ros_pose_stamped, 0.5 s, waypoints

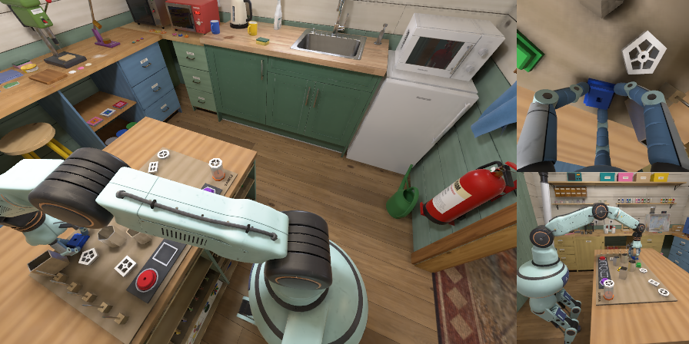R 633 174 31, 0 0 -100, 4 100 0, 43, tips 0 -31 147, 24 14 147, -26 14 147. Base. Camera 1 141 669, 24 -57 -78, -92 -39 0
pose: {position: {x: 0.6329, y: 0.1737, z: 0.0309}, orientation: {x: 0.022, y: 1.000, z: 0.001, w: 0.001}}
gripper: {position: 0.0432}
thumb: {thumb_x: 0.0000, thumb_y: -0.0315, thumb_z: 0.1467}
index: {index_x: 0.0240, index_y: 0.0140, index_z: 0.1474}
middle: {middle_x: -0.0259, middle_y: 0.0142, middle_z: 0.1468}
base: {forward: 0.0000, left: 0.0000, turn_left: 0.000}

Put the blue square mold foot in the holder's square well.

pose: {position: {x: 0.6303, y: 0.1728, z: 0.0536}, orientation: {x: 0.024, y: 1.000, z: 0.000, w: 0.002}}
gripper: {position: 0.0263}
thumb: {thumb_x: 0.0000, thumb_y: -0.0192, thumb_z: 0.1427}
index: {index_x: 0.0115, index_y: 0.0067, index_z: 0.1411}
middle: {middle_x: -0.0133, middle_y: 0.0077, middle_z: 0.1417}
base: {forward: 0.0000, left: 0.0002, turn_left: 0.000}
